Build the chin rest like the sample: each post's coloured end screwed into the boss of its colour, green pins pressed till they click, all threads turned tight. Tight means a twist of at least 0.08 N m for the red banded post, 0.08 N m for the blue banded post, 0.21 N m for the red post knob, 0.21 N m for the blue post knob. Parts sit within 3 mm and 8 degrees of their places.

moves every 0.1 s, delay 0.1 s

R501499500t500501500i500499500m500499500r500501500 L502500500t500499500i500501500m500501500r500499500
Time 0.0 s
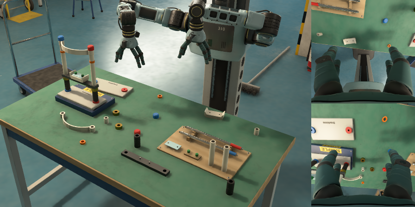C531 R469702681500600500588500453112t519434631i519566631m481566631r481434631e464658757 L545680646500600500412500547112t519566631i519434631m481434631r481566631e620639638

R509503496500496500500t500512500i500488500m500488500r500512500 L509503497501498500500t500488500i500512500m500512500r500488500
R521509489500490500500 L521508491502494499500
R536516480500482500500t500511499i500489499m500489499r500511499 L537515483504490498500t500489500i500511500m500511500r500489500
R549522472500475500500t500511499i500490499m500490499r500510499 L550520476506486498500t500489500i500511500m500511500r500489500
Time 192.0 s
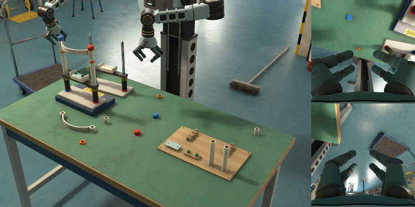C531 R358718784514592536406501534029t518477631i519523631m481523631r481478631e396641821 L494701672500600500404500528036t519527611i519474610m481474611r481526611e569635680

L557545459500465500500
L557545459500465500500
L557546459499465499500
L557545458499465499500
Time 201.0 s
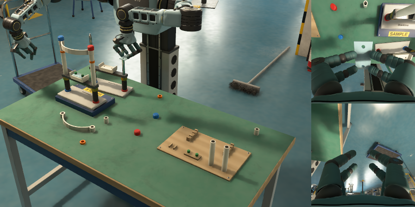C531 R327718737513592536406500534029t518477631i519523631m481523631r481478631e364641774 L467688667500600499421501562022t519519608i519481608m481481608r481519608e538631634

L462459566501537500500
L461466567502539500500
L462484567502543500500
L463506565502546500500e428500527
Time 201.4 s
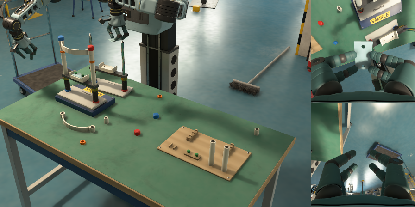C531 R327718737513592536406500534029t518477631i519523631m481523631r481478631e364641774 L454676688500600498453502588022t519519608i519481608m481481608r481519608e513623637

L469533556501547500500
L475555545501545501500
L481570535501541501500
L485578527502538501500
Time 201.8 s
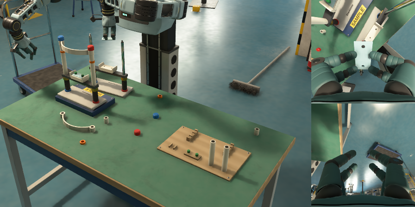C531 R327718737513592536406500534029t518477631i519523631m481523631r481478631e364641774 L444686706501600498503502600022t519519608i519481608m481481608r481519608e492625645

L488579523501534501500
L491574520501530501500
L494552514501522501500
L498529508
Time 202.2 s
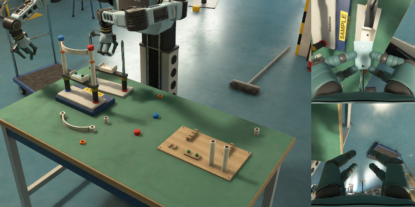C531 R327718737513592536406500533029t518477631i519523631m481523631r481478631e364641774 L439711713501600499539501592022t519519608i519481608m481481608r481519608e481638651

hold
hold
L501500501500500501500
hold
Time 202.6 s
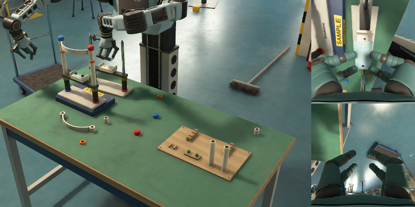C531 R327718737513592536406500534029t518477631i519523631m481523631r481478631e364641774 L439716714500600500546500589022t519519608i519481608m481481608r481519608e480641653

hold
L501500500
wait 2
L502500499
hold
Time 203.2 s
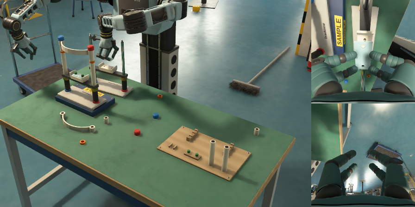C531 R327718737513592536406501534029t518477631i519523631m481523631r481478631e364641774 L439716714500600500545500589022t519519608i519481608m481481608r481519608e480641653

hold
hold
L502512501500501500500
L501522502500503500500
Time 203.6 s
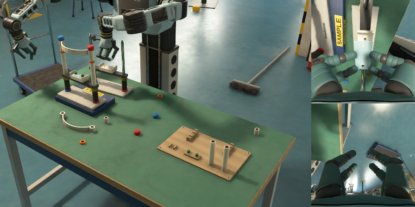C531 R327718737513592536406501534029t518477631i519523631m481523631r481478631e364641774 L439716714500600500545500589022t519519608i519481608m481481608r481519608e480641653

L501521502
L501513502
hold
hold
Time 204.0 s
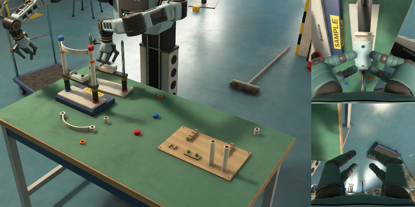C531 R327718737513592536406501534029t518477631i519523631m481523631r481478631e364641774 L439722715500600500548500588022t519519608i519481608m481481608r481519608e479644654

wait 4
L501499500
hold
hold
L501500501
L502503501
L502505501
L502507501
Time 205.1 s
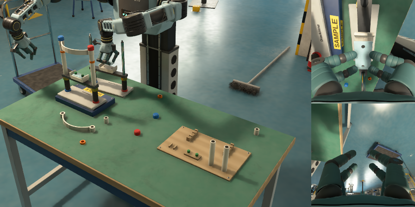C531 R327718737513592536406501534029t518477631i519523631m481523631r481478631e364641774 L439723715500600500548500588022t519519608i519481608m481481608r481519608e479644654

L502507501501500500500t500495497
L502507501
L502507501
L502507500
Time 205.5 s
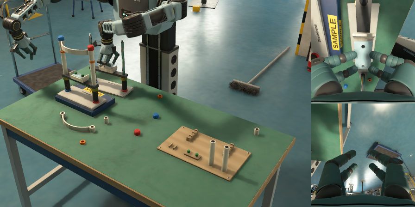C531 R327718737513592536406501534029t518477631i519523631m481523631r481478631e364641774 L439725715500600500548500588022t519519608i519481608m481481608r481519608e479646654

L502507500
L501507500
L501506501
hold
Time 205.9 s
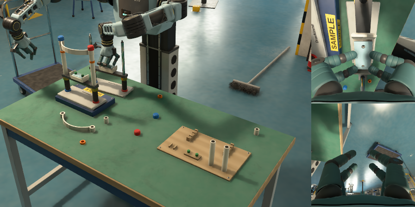C531 R327718737513592536406501534029t518477631i519523631m481523631r481478631e364641774 L439728715500600500548499588022t519519608i519481608m481481608r481519608e478647654

hold
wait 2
L502500500t500497498i500506496m500506496r500494497
L501501500t500499500i500501500m500501500r500499500
Lt500502500i500498500m500498500r500502500
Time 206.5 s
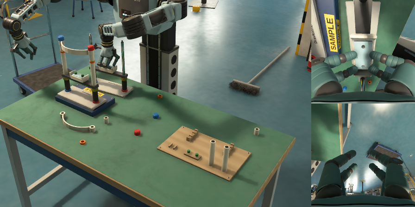C531 R327718737513592536406501534029t518477631i519523631m481523631r481478631e364641774 L439729715500600500548499588022t519519608i519481608m481481608r481519608e478648655

Lt500504500i500496500m500496500r500504500
Lt500505501i500495501m500494501r500505501
L502498500t500504501i500496501r500504501
L502487500i500497501r500503501
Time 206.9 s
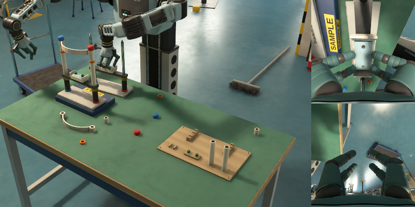C531 R327718737513592536406501534029t518477631i519523631m481523631r481478631e364641774 L439729715500600500548499588030t519523609i519477609m481477609r481523609e478648655

L502476500
L501468500
L501469500
L501478501
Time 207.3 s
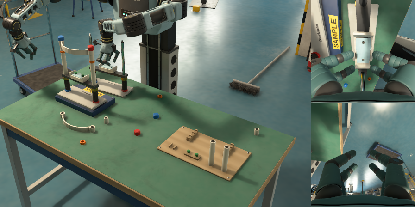C531 R327718737513592536406501534029t518477631i519523631m481523631r481478631e364641774 L439722715500600501548499588033t519525609i519475609m481475609r481525609e479645654

L502488501
hold
L501498500
hold
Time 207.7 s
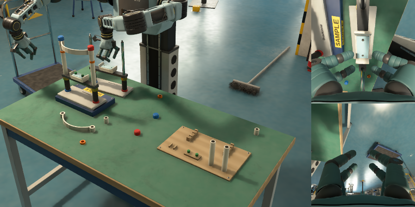C531 R327718737513592536406501534029t518477631i519523631m481523631r481478631e364641774 L439717715500600500548499588033t519525609i519475609m481475609r481525609e479642653

hold
Lt500502503i500498503m500498503r500502503
Lt500511513i500489513m500489513r500511513
Lt500524519i500475520m500475520r500525520
Lt500532517i500466518m500466518r500534518
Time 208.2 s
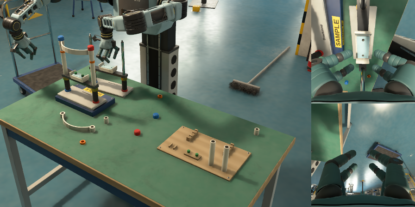C531 R327718737513592536406501534029t518477631i519523631m481523631r481478631e364641774 L439717715500600500548499588047t519532618i519469617m481469617r481531617e479642653

Lt500529509i500471510m500471510r500529510
Li500484504m500484504r500516504
Li500491500m500491500r500509500
hold
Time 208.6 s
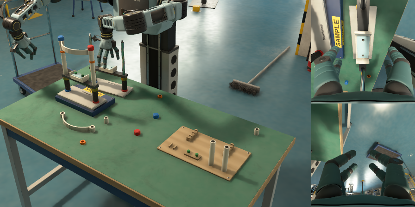C531 R327718737513592536406501534029t518477631i519523631m481523631r481478631e364641774 L439717715500600500548499588112t519565631i519437632m481437631r481563632e479642653

hold
R502486501496500502500 L503484496499500498500t500488500i500512500m500512500r500489500
R502470502491500503500 L505467492498500497500i500512500
R502451504486500505500 L507446487497500495500t500490500i500511500m500511500r500489500
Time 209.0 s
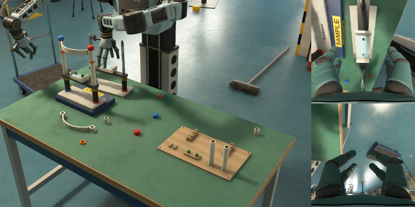C531 R327716737513593534406500533029t518477631i519523631m481523631r481478631e364641775 L439715714501600500548499588103t519559632i519440632m481440632r481560632e479642653

R502438505482500506500 L509431484496500493500t500490499i500510499m500510499r500490499
R502432505480500507500 L510422480495500491500t500489500i500511500m500511500r500490500
R501432505480501507500 L512419475495500490500t500489500i500511500m500511500r500490500
R501441505483501506500 L516425465495500489500t500488500i500511500m500512500r500489500
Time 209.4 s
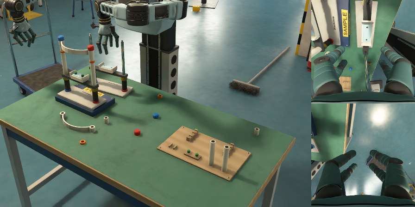C531 R327697738505599515406500533029t518477631i519523631m481523631r481478631e367637790 L442693709508600496548500588076t519546631i519453631m481453631r481548631e483632651

R501454504487500505500 L521435453494500488500t500489500i500511500m500511500r500489500e527461492
R502471502492500503500 L526456439493500487500t500490500i500511500m500511500r500489500e537462488
L530478429493500487500t500495500i500505500m500505500r500495500e542467487
L533501425494500488500t500497500i500505500m500504500r500495500e545480484
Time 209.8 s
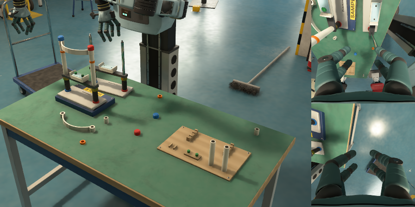C531 R327683739500600501406500534029t518477631i519523631m481523631r481478631e371637800 L448674693521597489548500588051t519533631i519465631m481466631r481536632e491620647

R501498500 L534516423494500489500t500498499i500503499m500503499r500497499e543489485
L534526424494500490500t500494499i500508499m500509499r500492499e540500484
L534531424494500491500t500500499i500501500m500501500r500498500e536508485
L534533424495500491500t500502500e532514486
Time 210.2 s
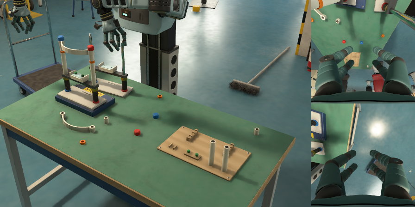C531 R327682738500600500406500534029t518477631i519523631m481523631r481478631e371637801 L458678667532593484547499588041t519528631i519471631m481471631r481530631e506615642

L534534424494500491500
L534533424494500490500
L534533424494501490500
L534534424494501491500
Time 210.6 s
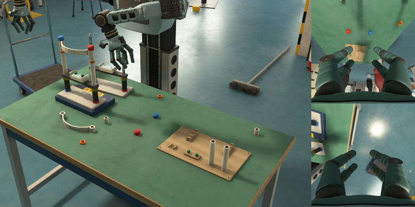C531 R327682739500600500406500534029t518477631i519523631m481523631r481478631e371637801 L468689642541589479547499588046t519531631i519469631m481469631r481531631e517620637

L534534424494501491500
L535534424494500491500
L535534424494501491500
L535534424494501491500
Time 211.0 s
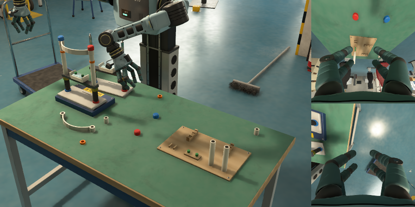C531 R327682739500600500406500534029t518477631i519523631m481523631r481478631e371637801 L478700618550583475547499588046t519531631i519469631m481469631r481531631e522626635

L534533424494501491500
L532532428494501492500
L530529433494501492500e488530498
L527525442495501493500e489531499
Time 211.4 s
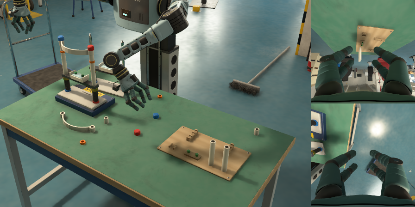C531 R327682738500600500406500534029t518477631i519523631m481523631r481478631e371637801 L488711593558576471546499589046t519531631i519469631m481469631r481531631e521633634

L523520453496501494500
L516514469
hold
hold
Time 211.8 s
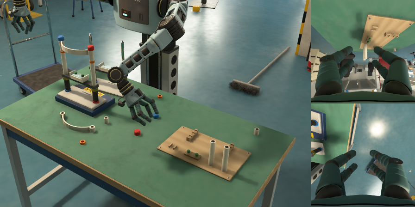C531 R327682738500600500406500534029t518477631i519523631m481523631r481478631e371637801 L495717578563571468546499589046t519531631i519469631m481469631r481531631e518642634

hold
hold
hold
B499503500
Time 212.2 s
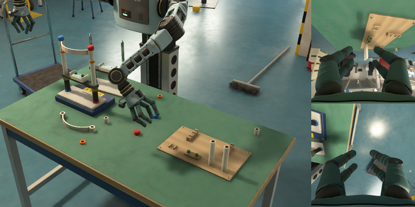C531 R327682739500600500406500534029t518477631i519523631m481523631r481478631e371637801 L495717578562571467547500588046t519531631i519469631m481469631r481531631e518643634

B497511500
B494523500
B491535500
B489545501
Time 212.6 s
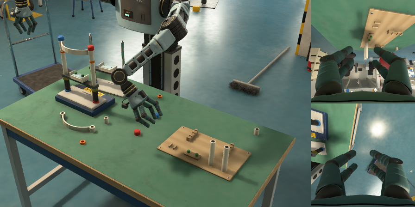C531 R332683737500600500406500534029t518477631i519523631m481523631r481478631e375637799 L500717576563571467547500588046t519531631i519469631m481469631r481531631e522643632

B487553501
B485559501
B484563500
B484564500
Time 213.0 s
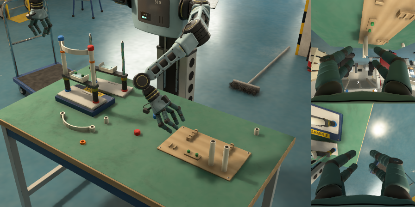C531 R355682726500600500406500534029t518477631i519523631m481523631r481478631e396637790 L524717566562571467547500588046t519531631i519469631m481469631r481531631e543643623

B485562501
B486557501
B487551501
B489542500
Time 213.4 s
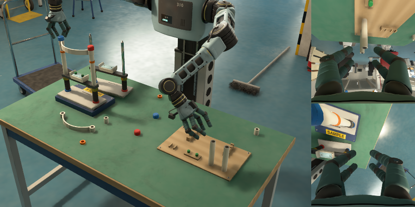C531 R380682716500600500406500533029t518477631i519523631m481523631r481478631e421637780 L549718556562571467547500588046t519531631i519469631m481469631r481531631e568643613

B492532500
R498501503 B495520500
hold
hold
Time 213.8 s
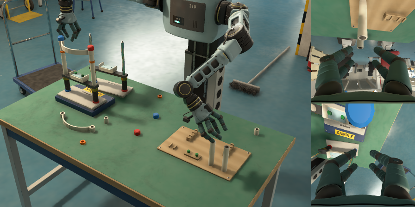C531 R392682711499600500406499533029t518477631i519523631m481523631r481478631e435637774 L561718551562571467547500588046t519531631i519469631m481469631r481531631e582643607

hold
hold
hold
hold
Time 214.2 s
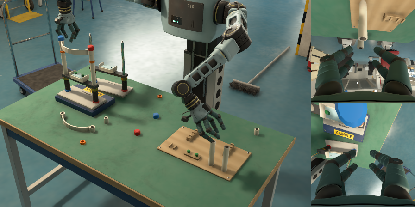C531 R390683712500600500406500533029t518477631i519523631m481523631r481478631e435637774 L560717552563571467547500588046t519531631i519469631m481469631r481531631e582643608

hold
hold
hold
L499513501t500495501i500505500m500505500r500495500
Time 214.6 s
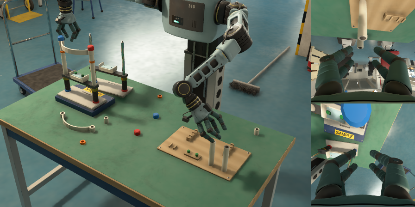C531 R391682712500600500406500533029t518477631i519523631m481523631r481478631e435637774 L560717551563571467547500588046t519531631i519469631m481469631r481531631e583643607

L499527501
L498540501t500495500i500505500m500505500r500494500
L499545501499500500500t500498499m500502499r500497499
L499543501t500494498i500509498m500509498r500491498
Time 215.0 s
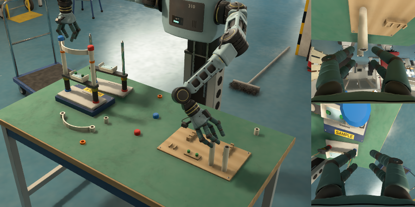C531 R391682712500600500406500533029t518477631i519523631m481523631r481478631e435638774 L559726551563571468546499589036t519526631i519474631m481474631r481526631e579647608

L500538501t500498500i500503500m500503500r500498500
L501525501t500496500i500507499m500506499r500494499
Lt500501501i500498501m500498501r500502501
hold
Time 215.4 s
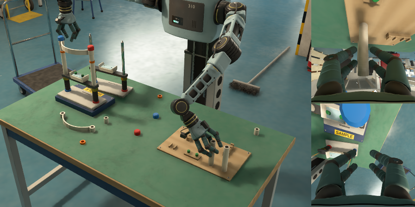C531 R391683712500600500406500533029t518477631i519523631m481523631r481478631e435638774 L559738551563570467546500589026t519522631i519479631m481479630r481521630e574656611

hold
hold
hold
L501500501t500489500i500506500m500511500r500489500
L502501501
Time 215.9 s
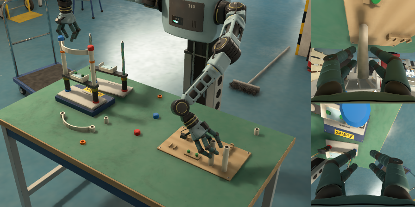C531 R391683712500600500406500533029t518477631i519523631m481523631r481478631e435638774 L559738552563570467547500588030t519523631i519477631m481477631r481523631e574657611

Lt500494500i500506500m500505500r500494500
Li500502500m500502500r500498500
Lt500494498i500510497m500508497r500492497
Lt500488495i500518493m500516493r500484493
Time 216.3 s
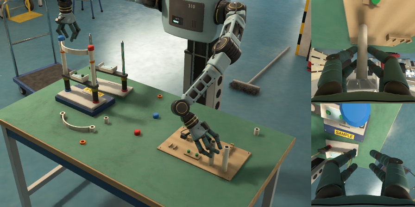C531 R391682712500600500406500533029t518477631i519523631m481523631r481478631e435637774 L559738552563570467547500588019t519516632i519481632m481485631r481514631e574657611

Lt500485494i500522491m500519491r500481491
L501497500t500487494i500520491m500512494r500488493
L501484500t500487495i500520492m500509496r500490495
L500469502500499500500t500488495i500519492r500491496
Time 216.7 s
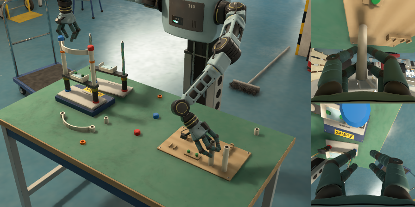C531 R391683712500600500406500533029t518477631i519523631m481523631r481478631e435637774 L559738552563570467547500588015t519514631i519482631m481494628r481505628e574657611

L493457513500495500500
L484454527500488500500m500508496
L472457543500481500500
L463462555500475500500
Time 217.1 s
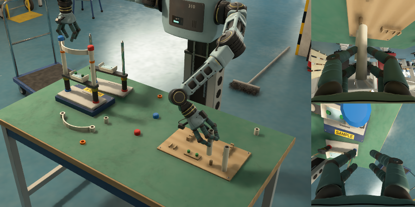C531 R391682712500600500406500533029t518477631i519523631m481523631r481478631e435638774 L556725556565571471540501592016t519514631i519482631m481494628r481505628e577649609

L458465563501472500500
L456467567501470500500t500489496i500518493m500508497r500492496
L456467568501469499500e466491513
Re500497499 L456468568501469499500e464488514
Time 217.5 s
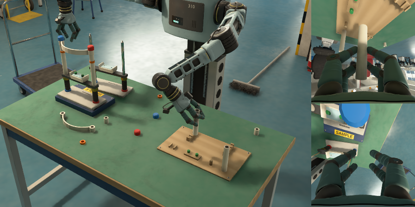C531 R391683712500600500406500533029t518477631i519523631m481523631r481478631e435637774 L543714577570571492511501599016t519514631i519482631m481494628r481506628e570645611

L456467568501469499500m500507496e466486515
Re499500498 L456468568501469500500m500507497r500493497e469485516
L456467568501468500500e472483516
L456467568501468500500e475482516
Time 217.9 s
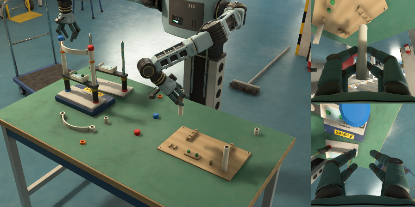C531 R391683712500600500406500533029t518477631i519523631m481523631r481478631e435637774 L528704599569571516477500597016t519514631i519482631m481494628r481506628e560641615

L456467568501468500500t500490497i500517494m500506497r500494497
L456467569501469500500
L457467569501469500500i500516494
L457467569501469500500t500490496i500515494m500505497r500495497
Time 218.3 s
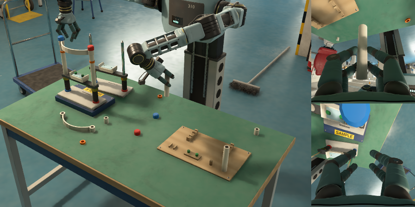C531 R391682712500600500406500533029t518477631i519523631m481523631r481478631e435637774 L513693622559571538446500584016t519514631i519482631m481494628r481506628e554635619

L457467569501468500500t500491496i500514495m500504498r500496498
L457467569501468500500m500503498e492486508
L457467569502468500500t500492497m500503499e493483509
L457467569502469500500t500491497i500515494m500505498r500495498e493483510
